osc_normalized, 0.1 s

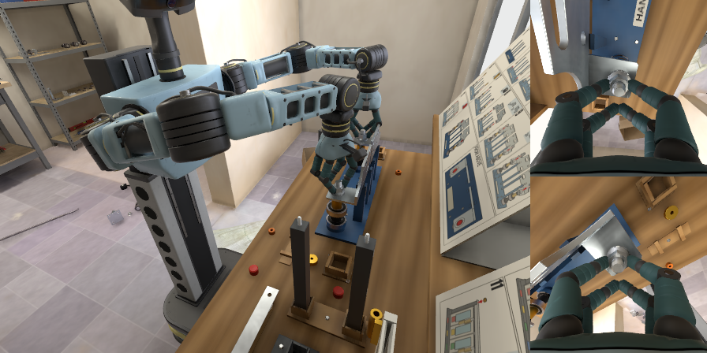R 483 4 141, 0 0 -100, -60 -80 0, 18, tips 18 -18 130, 19 17 131, -19 6 126, -19 -5 126. L 499 311 142, 0 0 -100, -99 -13 0, 18, tips 19 18 130, 19 -17 131, -19 -5 127, -19 6 127. Base. Camera 616 -557 543, -42 73 -55, 89 44 -10

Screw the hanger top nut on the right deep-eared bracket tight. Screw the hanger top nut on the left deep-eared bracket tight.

[0.000, 0.000, 0.000, 0.000, 0.000, 0.000, 0.95, 0.000, 0.000, 0.000, 0.000, 0.005, 0.006, 0.000, 0.000, 0.000, 0.000, 0.000, 0.000, 0.000, 0.000, 0.000, 0.000, 0.000, 0.000, 0.94, 0.000, 0.000, 0.000, 0.000, 0.000, 0.000, 0.000, 0.000, 0.000, 0.000, 0.000, 0.000, 0.000, 0.000, 0.000]
